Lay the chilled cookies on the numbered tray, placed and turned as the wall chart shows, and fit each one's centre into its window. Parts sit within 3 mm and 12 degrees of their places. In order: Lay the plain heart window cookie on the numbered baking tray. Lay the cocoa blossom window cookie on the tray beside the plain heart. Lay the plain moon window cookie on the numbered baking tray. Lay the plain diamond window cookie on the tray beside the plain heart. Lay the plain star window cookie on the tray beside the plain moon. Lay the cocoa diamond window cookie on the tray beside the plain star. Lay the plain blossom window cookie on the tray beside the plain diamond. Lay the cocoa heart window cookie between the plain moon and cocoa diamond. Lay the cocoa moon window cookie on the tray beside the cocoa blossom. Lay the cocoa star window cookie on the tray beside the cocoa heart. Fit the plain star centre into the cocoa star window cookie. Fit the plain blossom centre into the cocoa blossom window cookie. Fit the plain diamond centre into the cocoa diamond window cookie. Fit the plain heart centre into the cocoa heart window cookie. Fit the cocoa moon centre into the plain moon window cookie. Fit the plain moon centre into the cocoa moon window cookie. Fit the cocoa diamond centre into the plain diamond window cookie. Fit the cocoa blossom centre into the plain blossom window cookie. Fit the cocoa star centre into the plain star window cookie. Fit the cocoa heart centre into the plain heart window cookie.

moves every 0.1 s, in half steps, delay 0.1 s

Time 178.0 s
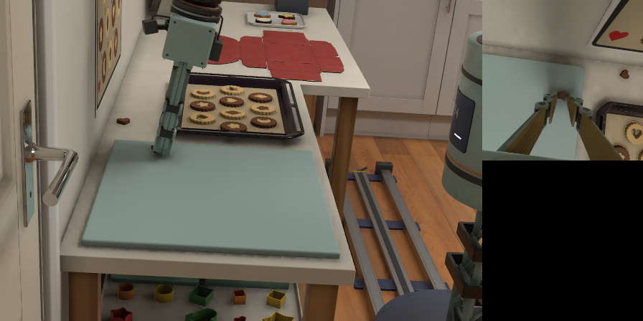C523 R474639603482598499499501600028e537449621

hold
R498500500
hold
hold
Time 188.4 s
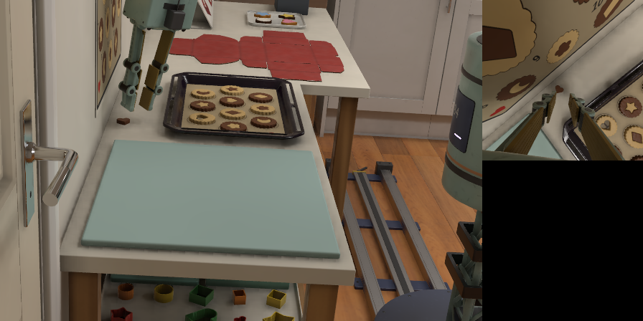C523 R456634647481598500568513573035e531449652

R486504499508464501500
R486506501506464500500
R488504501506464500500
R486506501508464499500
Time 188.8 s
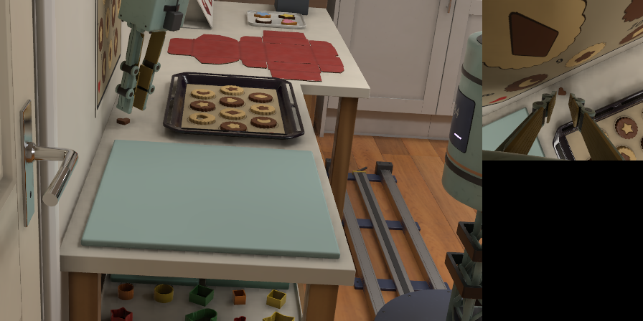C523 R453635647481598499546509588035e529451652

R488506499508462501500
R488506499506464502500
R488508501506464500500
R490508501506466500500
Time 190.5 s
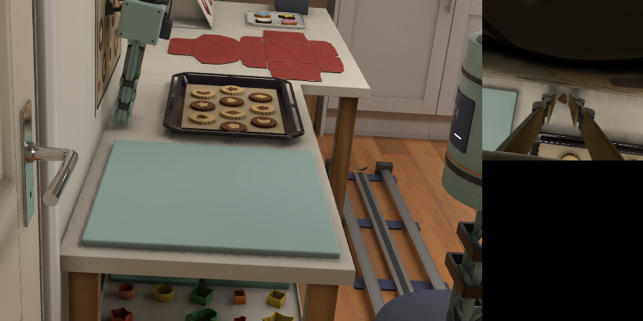C523 R449642646483599499498500600035e524457652

hold
R498500500
R498500500500500500488
hold
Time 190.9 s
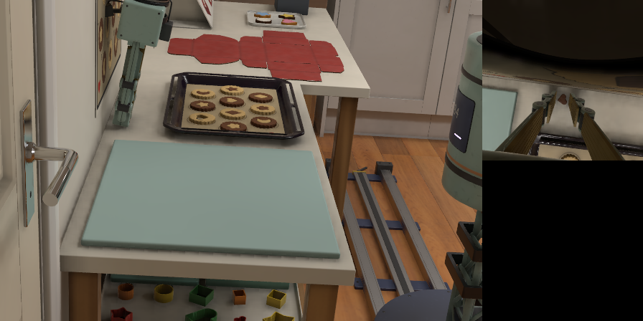C523 R449642646483599499498500600035e524458652

hold
hold
hold
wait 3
R502490500
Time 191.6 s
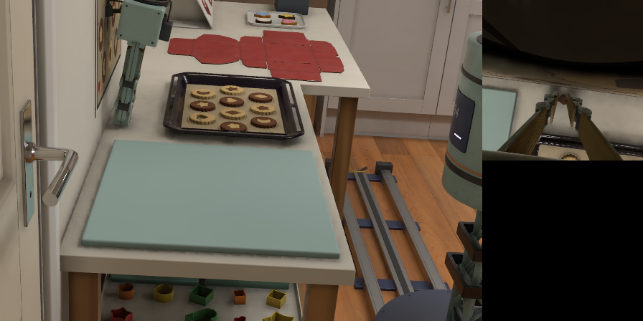C523 R449642646483599499498500600025e524457652

R504480496
R511472481
R518474463502502502500
R528480436
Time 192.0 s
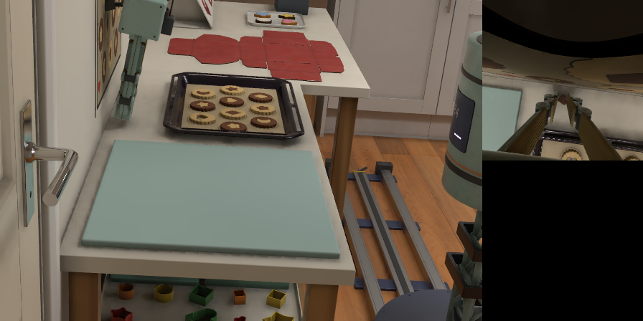C523 R451637643482598500499500600025e527453649

R536486415
R539494403500498498500
R541498401
R539500401
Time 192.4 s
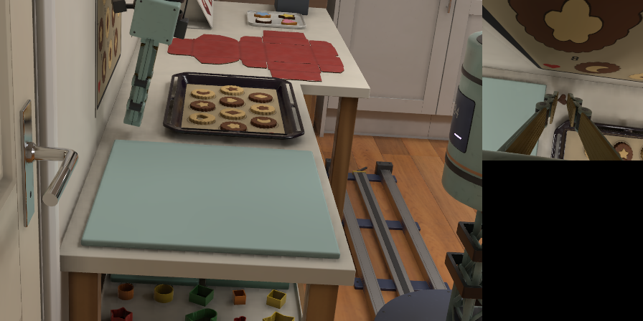C523 R459635624482598500499499600025e532450636

R540500405
R536502415
R529506430498498498500
R519512455
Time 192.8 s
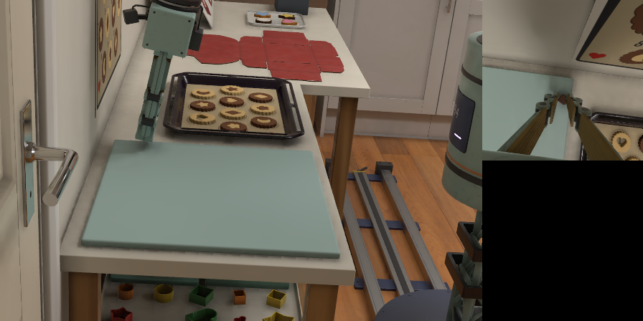C523 R466636606482598501498499600025e536449623

R510516475498500498500
R505516490
R502512496498500498511
hold
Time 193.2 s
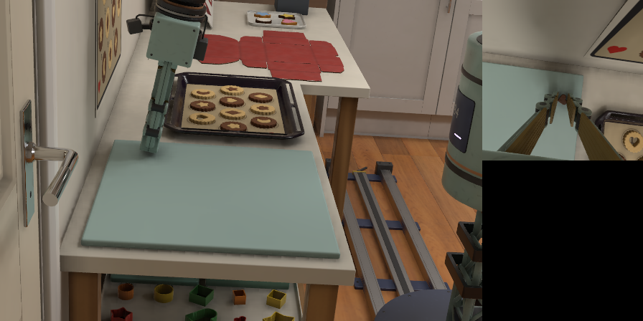C523 R468639603483598500498499600025e535451621

R500502502
hold
hold
hold
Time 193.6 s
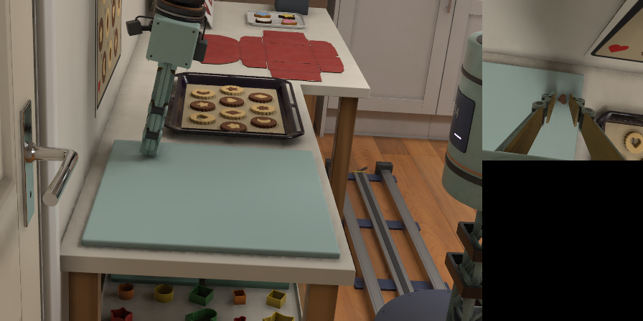C523 R468639603483599500498500600036e535451621

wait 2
R502490500
R502482500500498500508
R502480500502492498500
R500488500505484492500
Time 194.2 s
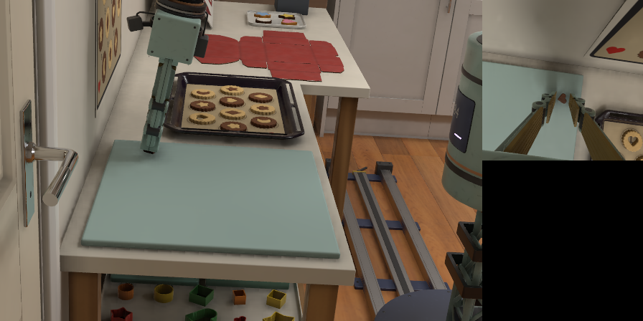C523 R468636603484599500494499600043e536449622

R498492498505476486500
R498492498505470484500
R498498498503472484500
R500506498501476484500
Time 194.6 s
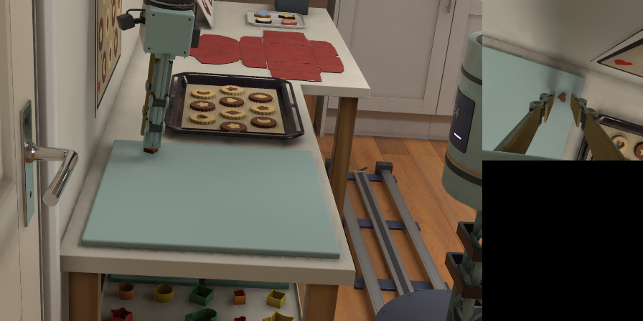C523 R468635603495600501475498597044e535451622

R500510500499482488500
R500508500497488492500
hold
hold
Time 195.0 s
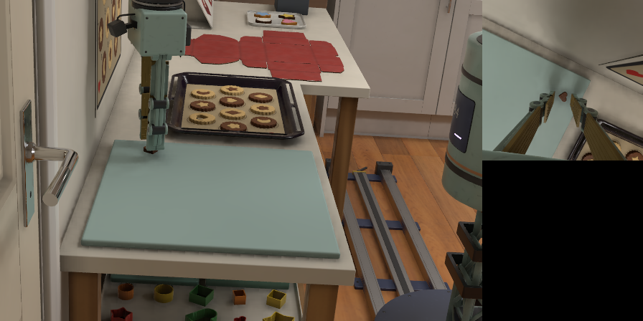C523 R468636603500600500468500595044e532454623

hold
hold
R500508500500502500493
R500514500500504500500
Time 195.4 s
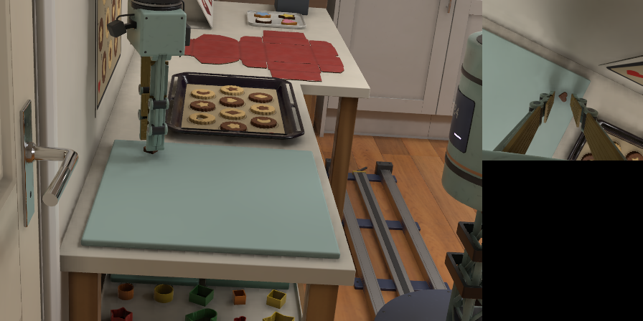C523 R468636603500600500468500595044e532455623

R498516500
R500512502500502500500
R500508502
R500504500
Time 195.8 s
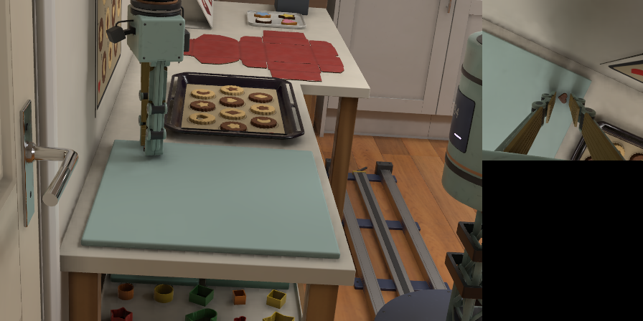C523 R468639603500600500470500595037e530456623

hold
R500498500500500500485
R500500500
hold
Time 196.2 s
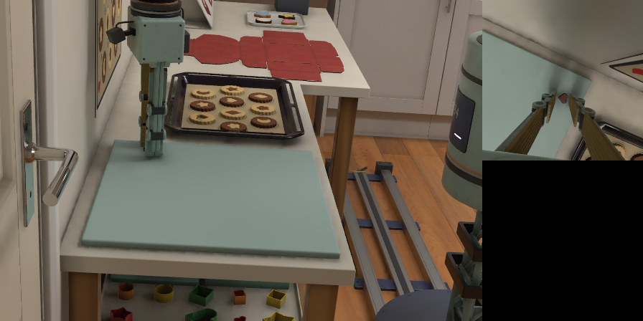C523 R468639603500600500470500595024e530456623

hold
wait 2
R500490500
R500480502500498500500
R503472508500492500500
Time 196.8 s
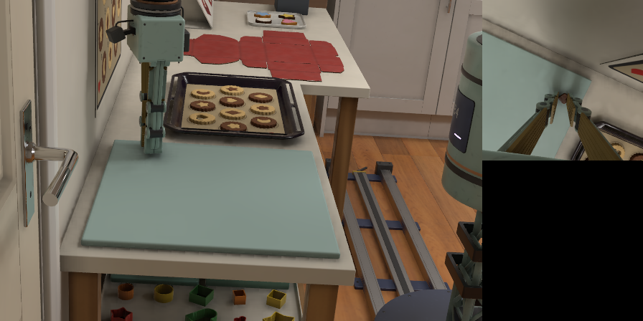C523 R468637603500600500469500595024e531455623

R507474516500482500500
R514478533500472500500
R519480547500466498500
R524488557500464498500
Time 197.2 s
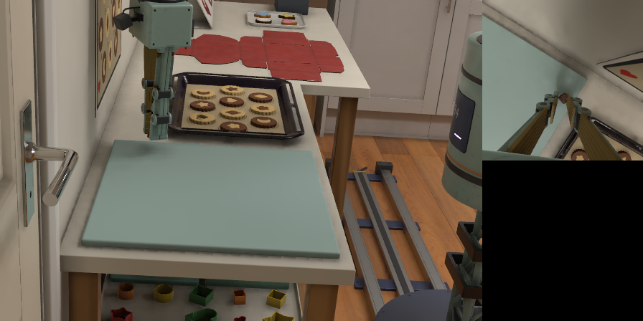C523 R471632611500600500450500586024e534450627

R524494558500464498500
R524498558502462500500
R522498559502462500500
R524500558502462498500
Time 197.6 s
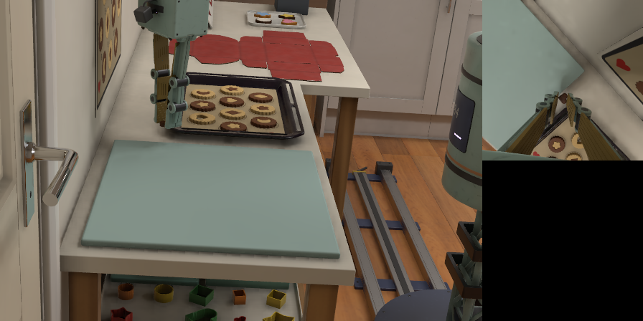C523 R475632621499600500431500572024e536446635

R526500560502462498500
R524500558502462498500
R524500558502464500500
R522500559502464500500
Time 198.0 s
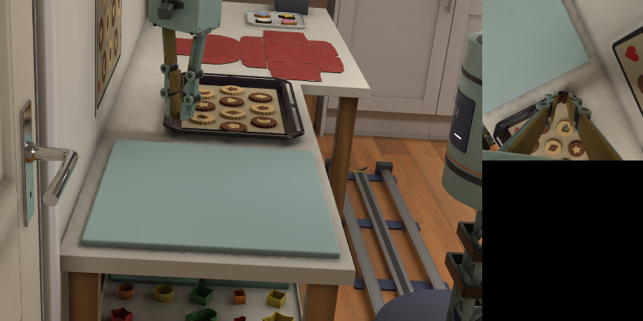C523 R480631634499600499413500550024e536443643

R526500558502464498500
R524500558502462498500
R524502558502462498500
R524504558502464500500
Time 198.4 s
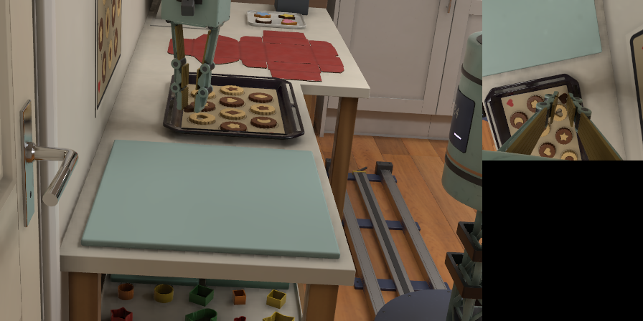C523 R485632646500600499403500524024e537441651

R524506555502466500500
R519510547502468500500
R515516537502474498500
R508520524502484498500
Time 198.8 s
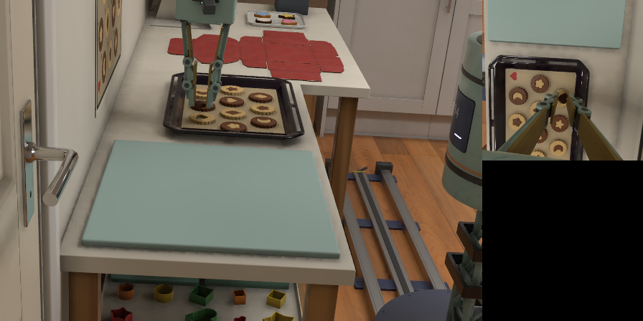C523 R489634656500600499400500502024e537441658

R505520510502490500500
R502514502502496500500
hold
hold
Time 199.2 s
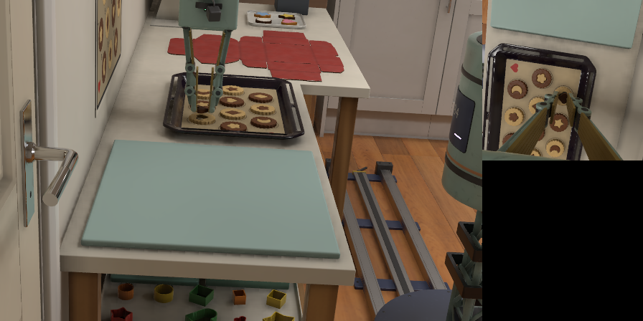C523 R490637657500600500400500497024e535443659

hold
R500508500
R500516500
R500516500
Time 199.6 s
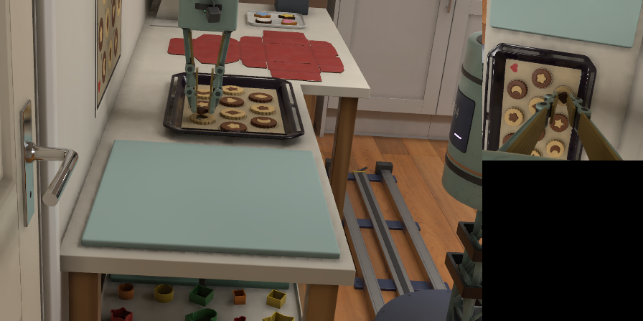C523 R490638657500600500400500497024e534444659

R500510500
R500506500
R500506500
R500504500
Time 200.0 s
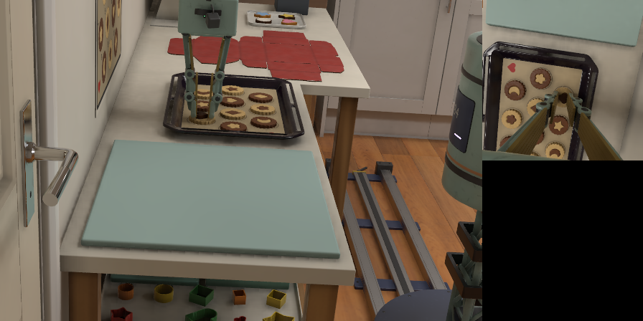C523 R490640657500600500400500497024e533446659

hold
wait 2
R500500500500500500508
hold
hold
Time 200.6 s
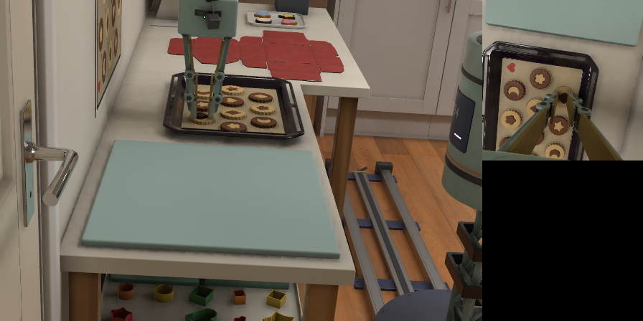C523 R490640657500600500400500497024e533446659

hold
R500498500
R500488502500506500500
R502474504500514500500
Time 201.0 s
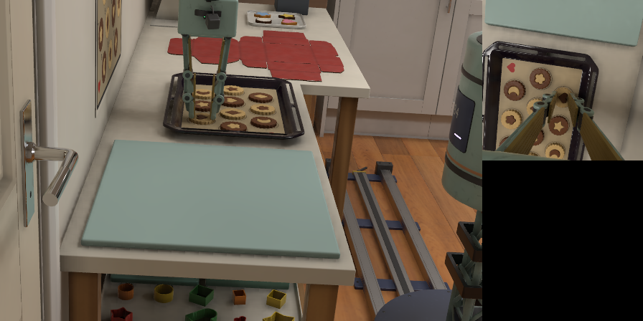C523 R490640657500600500400500498032e533445659

R507458508500522500500
R513448513500530500540
R522446525500534500540
R528446534500536500540
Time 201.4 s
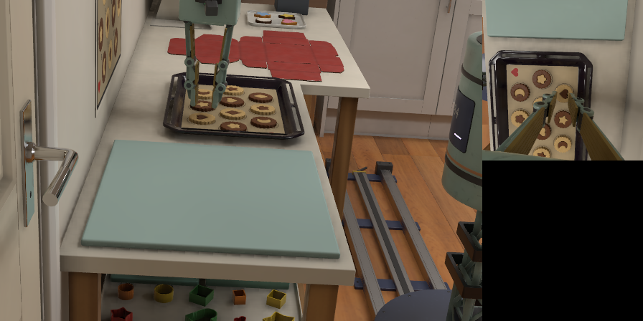C523 R492630660499600500402499519032e541437661

R537452544500538498540
R546458553500538498540
R553464565500536498540
R561468572500536498540
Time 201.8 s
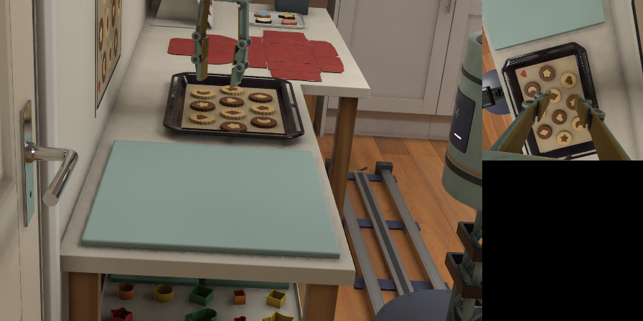C523 R500621669499600500409499542077e551428669

R567474576502534498540
R567480576502530498540
R561488570502526496540
R550492561502522496540
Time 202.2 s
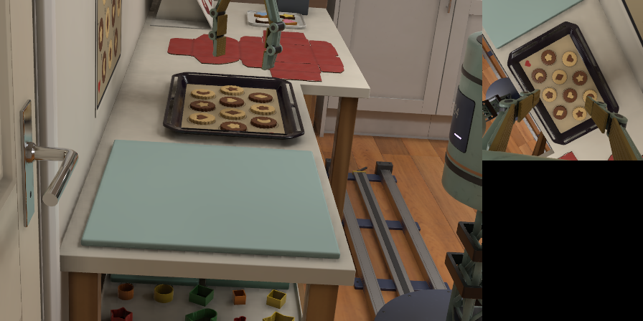C523 R513616685498600499422499562134e560422680

R537496544502514496535
R526498530502508496500
R513500515
R504502506504502498500
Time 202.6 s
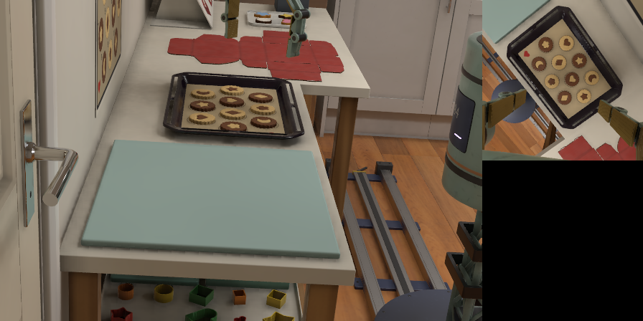C523 R520615694499600499428500570176e563421685

hold
hold
hold
hold
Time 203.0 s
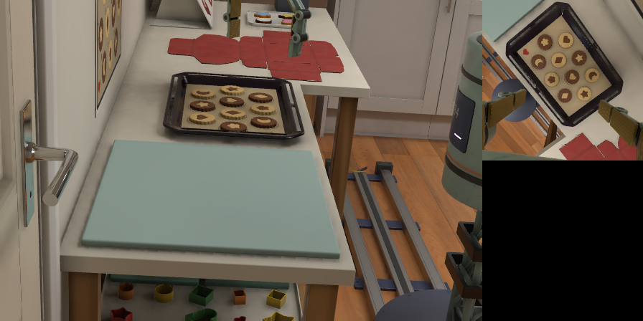C523 R521615694500600500429500570176e562421684

hold
hold
hold
hold
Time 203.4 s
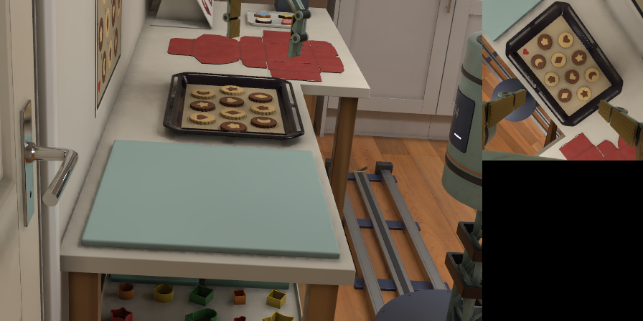C523 R521615694500600500429500570176e562421684

hold
hold
hold
hold
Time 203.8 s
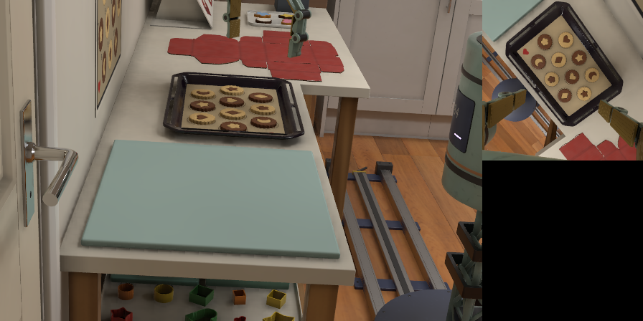C523 R521615694500600500428500570176e562421684

done
